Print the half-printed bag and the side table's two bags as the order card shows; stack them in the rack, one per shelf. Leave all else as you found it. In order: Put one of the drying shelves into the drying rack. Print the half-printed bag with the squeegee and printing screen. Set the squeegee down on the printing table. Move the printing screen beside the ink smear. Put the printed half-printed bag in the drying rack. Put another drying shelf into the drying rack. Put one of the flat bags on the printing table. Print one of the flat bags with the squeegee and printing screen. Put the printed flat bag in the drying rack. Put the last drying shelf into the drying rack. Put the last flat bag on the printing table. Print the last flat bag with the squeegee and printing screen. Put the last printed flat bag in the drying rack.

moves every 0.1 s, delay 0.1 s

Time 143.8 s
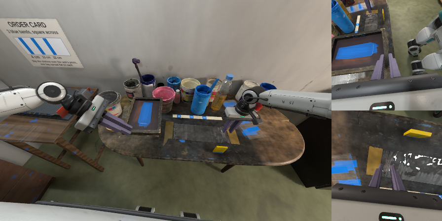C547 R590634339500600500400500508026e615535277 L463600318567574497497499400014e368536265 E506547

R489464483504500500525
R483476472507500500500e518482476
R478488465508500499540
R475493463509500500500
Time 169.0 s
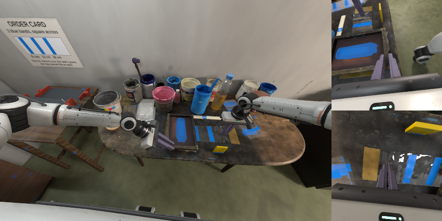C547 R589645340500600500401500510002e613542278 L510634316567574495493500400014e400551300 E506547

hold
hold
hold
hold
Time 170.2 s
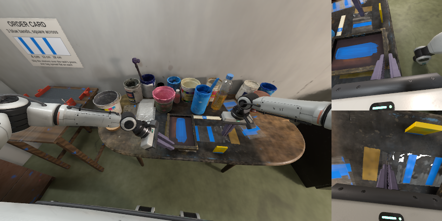C547 R589645340500600500401500510002e613542278 L510634316567574495493500400014e400551300 E506547

R500490499
R500477499
R500465500
R499461499
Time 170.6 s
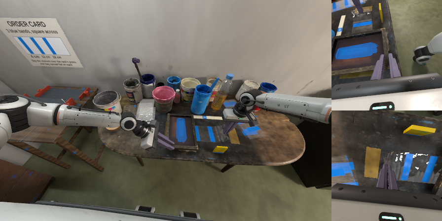C547 R589639339500600500401500510002e614540277 L510634316567574495493500400014e400551299 E506547

R499456500500500501500e507478493
R498452500500500503500e507476492
R498449500500500503500
R498449500500500503500
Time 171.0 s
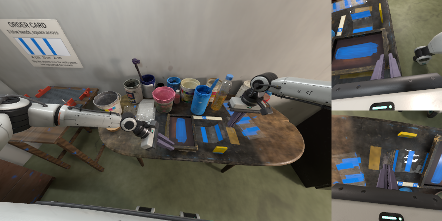C547 R588616340497600501401497510002e619529272 L510635316567574495493500400014e401551299 E506547

R497448500500500503500
R497449500500500503500
R497449500500500503500
R497448500499500503500 L500501500
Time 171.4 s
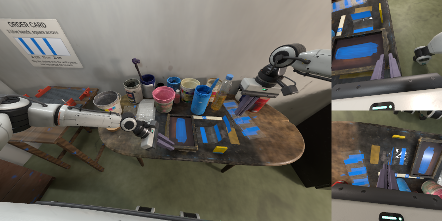C547 R587593340492600502401492510002e620521269 L510635316567574495493500400014e401551299 E506547

R498448500499500503500e496480498 L500508500
R497449500500500503500e495479498 L500515500
R496449499500500503500 L500515500
R493450495500500504500 L500511501
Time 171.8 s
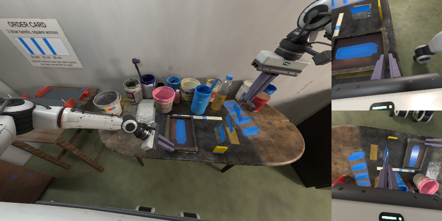C547 R586569339487599502401487510002e618513268 L510640316567574495493500400014e402554299 E506547

R487452488500500506500 L500506501
R482456481501500507500
R477463474501500509500
R473469469500500510500e510494481
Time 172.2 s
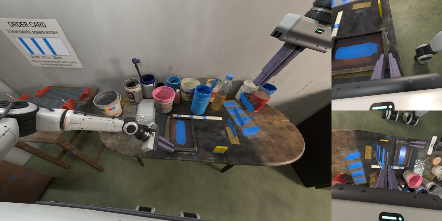C547 R580552333479598503403479510002e619508265 L510641316568574496493501400014e402555299 E506547

R471473467500500510500e510495480
R472476469500500510500
R479482476500500508500
R486488484500500506500 L500500500499500500522
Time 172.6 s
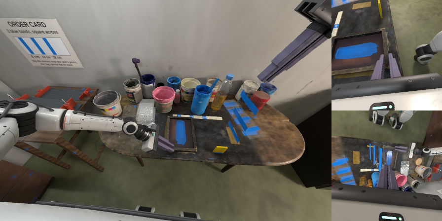C547 R568540320465594504407465510002e623506257 L510641316568574495493500400014e402555299 E506547

R492494492
hold
R500500500
hold
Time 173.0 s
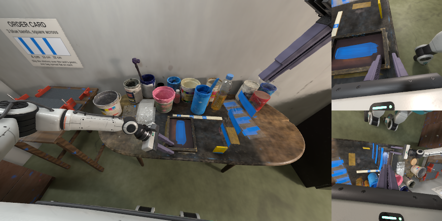C547 R565537316461592504408461510002e625507254 L510641316568573495493500400036e402555299 E506547

hold
L500498500
L500486500e499487503
L500473500e496479503
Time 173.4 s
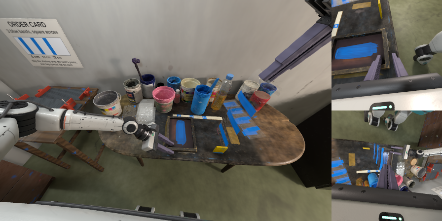C547 R565537316461592504408461510002e625507254 L510640316568574495493499400036e402555299 E506547

L500462500e492475501
L499456500e491476499
L498451501501502501500
L495451501502505502503
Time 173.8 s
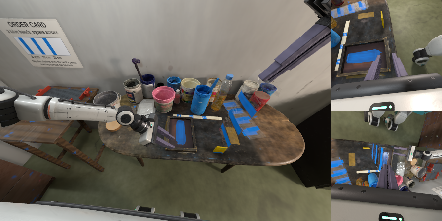C547 R565538316461592504408461510002e625507254 L510620316567574495492501400036e398542299 E506547

L488459504504510504500
L482469506505514505504
L479478507506516505500
L478484507507517505505
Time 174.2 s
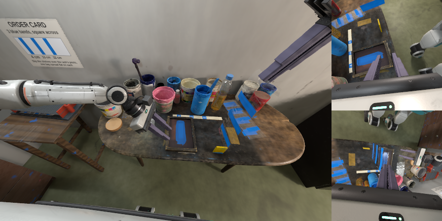C547 R565538316461592504408461510002e625507254 L502605319560579489473507404040e394535297 E506547

L478487507506517506500
L478489508506516506500
L478489508507516506500
L477489508507516506503e501488500
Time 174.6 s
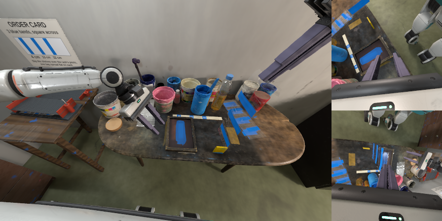C547 R565538316461592504408461510002e625507254 L494600322551584484452512413042e394533297 E506547

L477489508507516506500
L478489508506517506500
L478489509506517506500
L478489509507516506504
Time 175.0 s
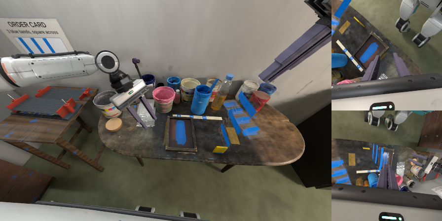C547 R565538316461592504408461510002e625507254 L482594326537591481428516433045e394528297 E506547

L477489508507516506500
L477488509507516506500
L478488509507516506500
L478488510507516506504
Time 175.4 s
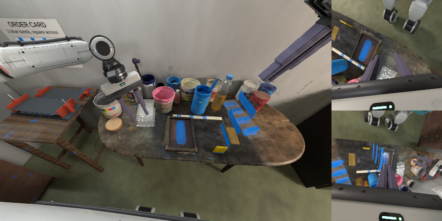C547 R565538316461592504408461510002e625507254 L473590329527595483414516451049e394525297 E506547

L477488509506516506500e502487499
L477489509506516507500e501487498
L478488510507516506500
L478488510507516506503
